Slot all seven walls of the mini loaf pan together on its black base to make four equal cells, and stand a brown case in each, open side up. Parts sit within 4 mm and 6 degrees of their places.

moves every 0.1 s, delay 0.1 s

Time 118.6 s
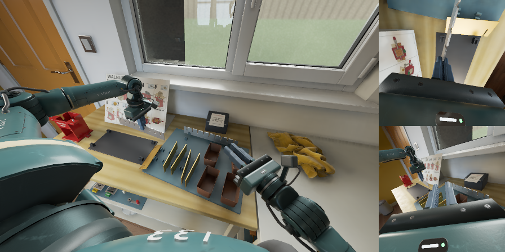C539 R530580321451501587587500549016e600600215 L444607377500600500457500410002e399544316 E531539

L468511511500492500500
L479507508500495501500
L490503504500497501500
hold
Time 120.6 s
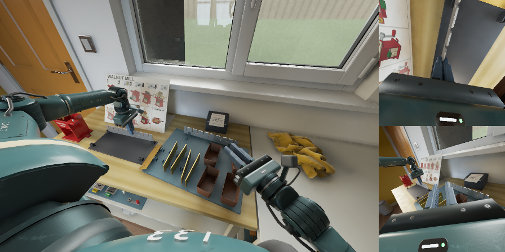C539 R530580321451501587587500549016e600600215 L427620383504600498469500405002e398546315 E531539

L499506500500500502500
L501511500501501504500
L501509500
hold
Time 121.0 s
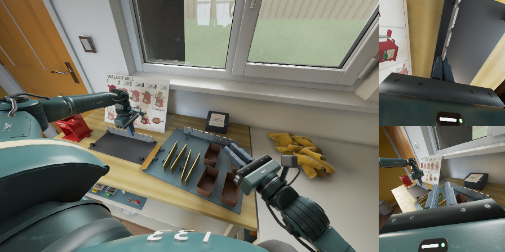C539 R530580321451501587587500549016e600600215 L427623383500600499469499405002e399547316 E531539

hold
hold
L500501500500500499512
hold
hold
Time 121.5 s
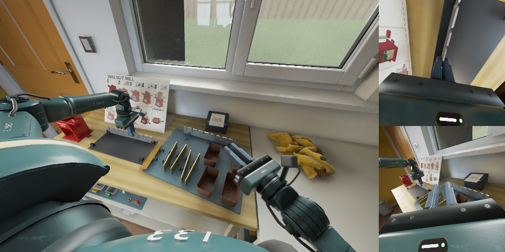C539 R530580321451501587587500549016e600600215 L427623383500600500469500405008e399547316 E531539

hold
hold
hold
hold
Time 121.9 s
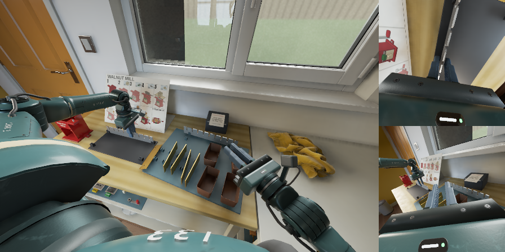C539 R530580321451501587587500549016e600600215 L427623383501600499469500405014e399547316 E531539

hold
hold
hold
hold
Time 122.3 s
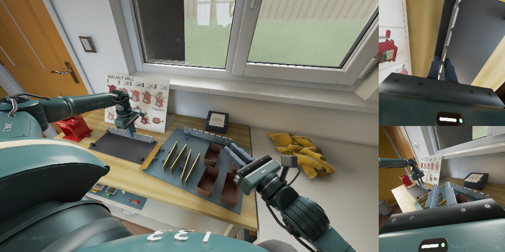C539 R530580321451501587587500549016e600600215 L427623383501600499469500405014e399547316 E531539

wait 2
L501498500
L501489500
L501478500
L505466500
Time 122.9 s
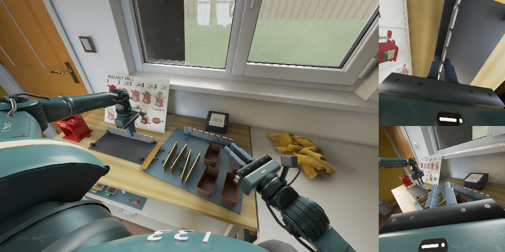C539 R530580321451501587587500549016e600600215 L427621383501600499469500405014e398547315 E531539

L513460500
L530472499500501501500e506493508
L546488498e515498515
L555497499500502500500
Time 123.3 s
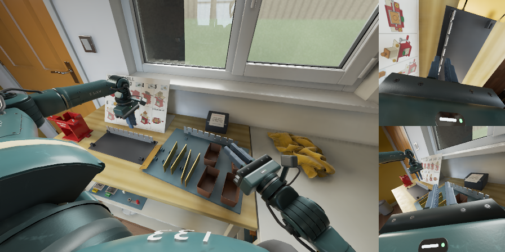C539 R530580321451501587587500549016e600600215 L434607383500600500468500405014e399544316 E531539

L556501498
L556501498500502500500
L556500498
L556500498500502500500
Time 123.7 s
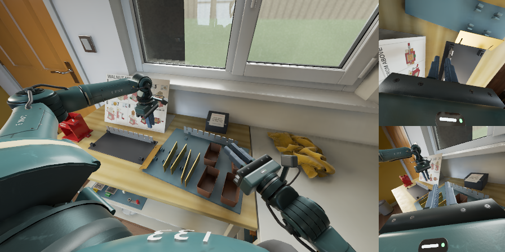C539 R530580321451501587587500549016e600600215 L457606382500600500466500406014e408546324 E531539

L556500498
L555500499500501500500
L555500499500502500500
L556500498e542501514
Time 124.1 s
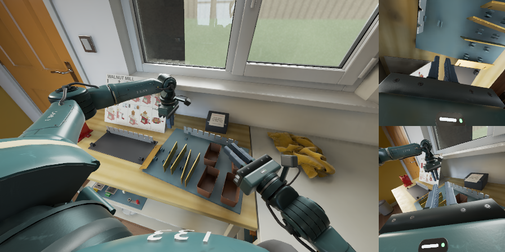C539 R530580321451501587587500549016e600600215 L482606381499600499464499407014e423548332 E531539

L556500498501502500500e544499512
L555500499
L555501499501502500500
L553501499
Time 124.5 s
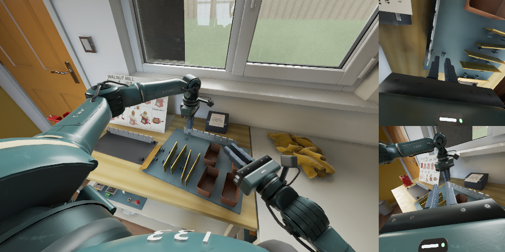C539 R530580321451501587587500549016e600600215 L506607380499600500462499408014e443548338 E531539

L548504499
L531511499500501499500
L514516500
L504512501
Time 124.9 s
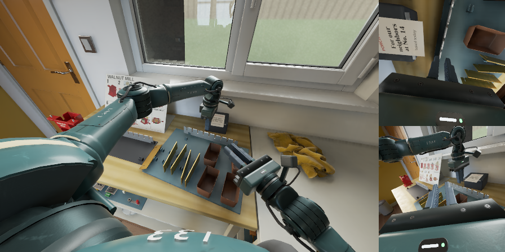C539 R530580321451501587587500549016e599600215 L525610379499600500460499408014e462551338 E531539

L501505500
hold
hold
hold
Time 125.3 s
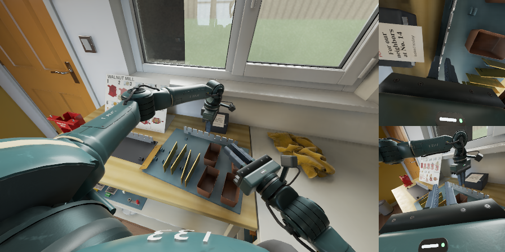C539 R530580321451501587587500549016e600600215 L526612379500600500460500408014e463551337 E531539

hold
L501506500
L503512499
L503516499499500500500
L501516500
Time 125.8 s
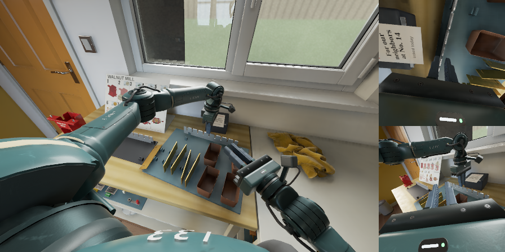C539 R530580321451501587587500549016e600600215 L527615378500600500460500408014e464552337 E531539

L500516500
L500513500
L500508500
hold
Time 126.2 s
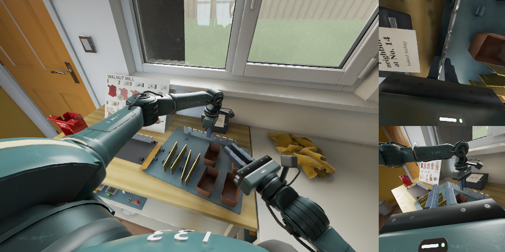C539 R530580321451501587587500549016e600600215 L527621378500600499460499408014e465555336 E531539

hold
L500499500500500500486
hold
hold
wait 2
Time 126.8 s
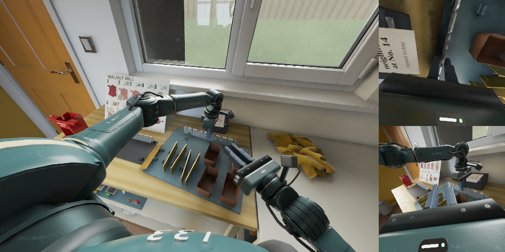C539 R530580321451501587587500549016e600600215 L527622378500600499460499408013e466556336 E531539

hold
hold
hold
L500492500
L500483500
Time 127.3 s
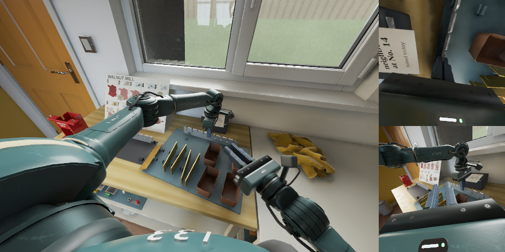C539 R530580321451501587587500549016e600600215 L527622378500600499460499408002e466556336 E531539

L500474500
L499467500
L496458500
L490454498
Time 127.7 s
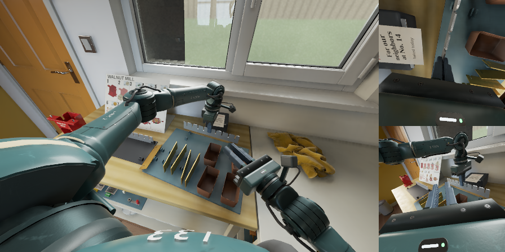C539 R530580321451501587587500549016e600600215 L527612378500600499460499409002e464551337 E531539

L473466495500499500500
L456483493
L447496492499498499500
L446500491
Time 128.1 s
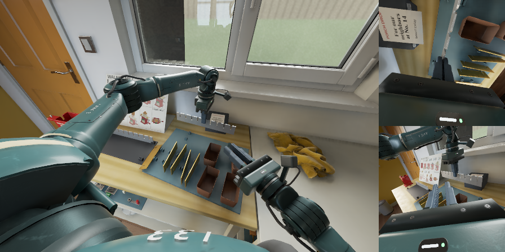C539 R530580321451501587587500549016e600600215 L516597377500600500460500408002e450545339 E531539

L446501490499499500500
L446502490499499501500
L445502491
L445501491500498500500
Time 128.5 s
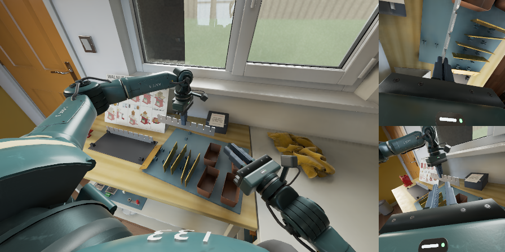C539 R530580321450501587587500550016e600600215 L492597373500600499462500407002e427545334 E531539

L446501491500498500500
L446501491
L446501492499499500500
L446501492499498500500
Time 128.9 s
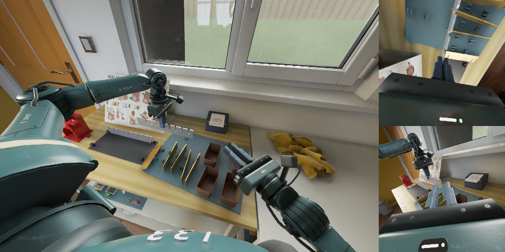C539 R530580321450501587587500550016e600600215 L469598370501600500464500407002e408544324 E531539

L446501492
L446501491500499501500
L446501491500498501500
L446501492500498500500
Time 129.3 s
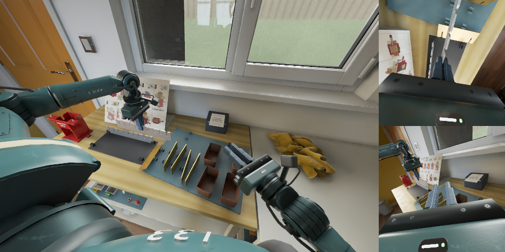C539 R530580321450501587587500550016e600600215 L445599367500600499466499406002e394542311 E531539

L446501492
L448503492500499500500
L458515493e488499480
L471528495500499501500
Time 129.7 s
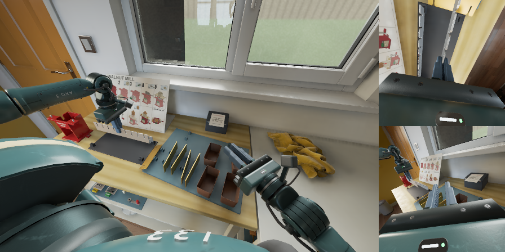C539 R530580321451501587587500549016e600600215 L422599363501600499468500405002e385539297 E531539

L486529498
L495523499
L499513500
hold
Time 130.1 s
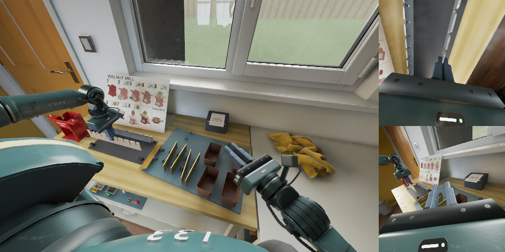C539 R530579321451501587587500549016e600600215 L414610362500600499469499405002e384538295 E531539

hold
L501499500
L501499499
L499502495
